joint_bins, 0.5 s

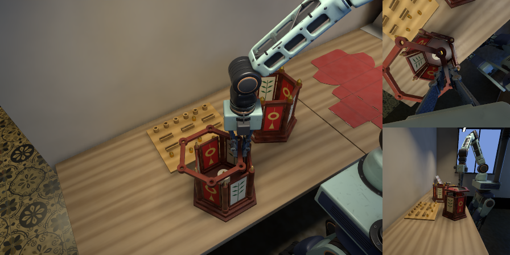R joints 7 23 57 123 -27 46 -83, 315 260 273, 0 1 -100, -50 -87 -1, 13. Torso joints 431. Base. Camera -110 579 984, 61 -25 -75, -48 -87 -10

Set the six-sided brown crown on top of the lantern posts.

147 122 127 148 128 112 114 13 128 128 128 128
